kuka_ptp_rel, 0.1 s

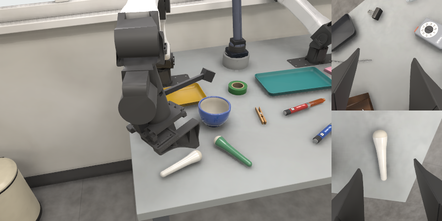R joints -12 32 71 75 78 50, 459 -313 897, 8 20 -98, 88 46 16, 75. L joints -25 -61 157 37 70 118, 293 305 927, 76 -2 -65, -47 -71 -53, 75. Camera 870 -401 1289, -79 10 -60, 17 98 -6

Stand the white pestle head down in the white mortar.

; hold
